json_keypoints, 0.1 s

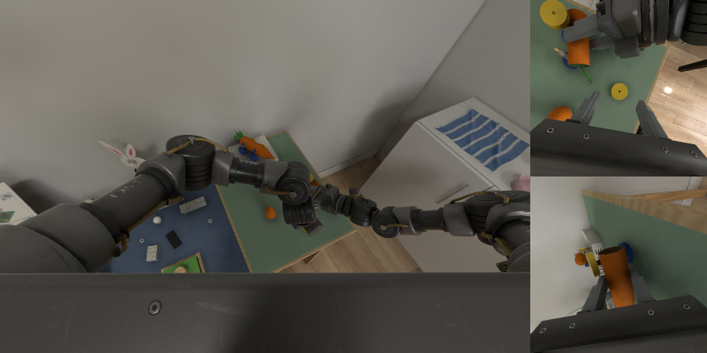R 498 -174 42, 59 68 -43, -28 -34 -90, 40. L 361 -143 91, 19 -28 -94, -82 -57 0, 64. Base. Head 0 58. Camera 119 0 769, 52 0 -85, 0 -100 0
{"right": {"points": [427.7, -255.7, 93.9, 506.3, -163.5, 68.8, 489.7, -183.6, 14.9]}, "left": {"points": [338.3, -109.6, 204.2, 326.3, -167.1, 91.4, 395.7, -119.4, 91.1]}, "base": [0.0, 0.0, 0.000], "head": [-0.003, 1.019]}

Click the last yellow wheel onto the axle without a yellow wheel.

{"right": {"points": [427.6, -255.8, 93.8, 505.9, -163.8, 68.2, 489.8, -183.4, 15.3]}, "left": {"points": [334.3, -111.5, 171.9, 322.3, -169.2, 59.3, 391.8, -121.5, 59.0]}, "base": [0.0, 0.0, -0.001]}
